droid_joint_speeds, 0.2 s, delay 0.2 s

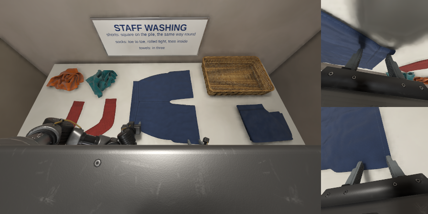R joints -24 26 -50 108 44 -36 15, 271 -213 29, 64 1 -76, 1 -100 -1, 60. L joints 33 29 -117 98 52 -66 66, 391 174 29, 64 1 -77, -1 100 0, 60. Torso joints 945. Base. Head 0 63. Camera 113 0 821, 45 0 -89, 0 -100 0

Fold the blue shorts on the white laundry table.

[0.02, -0.01, 0.00, -0.04, -0.02, 0.00, 0.02, 0.46, -0.01, 0.01, 0.04, -0.03, -0.07, 0.03, 0.04, 0.45, 0.000, 0.000, 0.000, 0.00, 0.00, 0.00]
